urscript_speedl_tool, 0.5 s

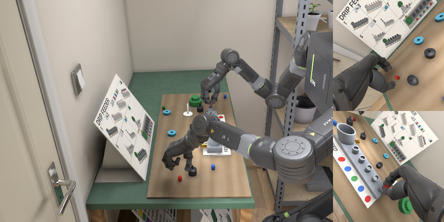R 156 743 1399, 0 100 0, -93 0 -37, 5, tips 15 34 124, 24 53 125, 6 56 125, -10 43 56, -22 42 51. L -5 767 968, 0 100 0, 95 0 -32, 38, tips 15 -20 125, 24 -73 126, 6 -73 126, -10 -40 66, -21 -39 60. Base. Camera 843, -3 49 87, 100 7 0

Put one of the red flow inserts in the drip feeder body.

speedl(in_tool([0.000, 0.003, 0.010, 0.00, 0.00, 0.00]), a=5) # right
rq_move(255) # right
set_thumb([0.000, 0.000, 0.000]) # right
set_index([0.000, 0.000, 0.000]) # right
set_middle([0.000, 0.000, 0.000]) # right
set_ring([0.000, 0.000, 0.000]) # right
set_little([0.000, 0.000, 0.000]) # right
speedl(in_tool([0.001, 0.000, 0.026, 0.00, 0.00, 0.00]), a=5) # left
rq_move(186) # left
set_thumb([0.002, -0.011, 0.000]) # left
set_index([0.000, 0.012, 0.000]) # left
set_middle([0.002, 0.012, 0.000]) # left
set_ring([0.000, 0.000, 0.000]) # left
set_little([0.000, 0.000, 0.000]) # left
set_base([0.000, 0.000, 0.000])
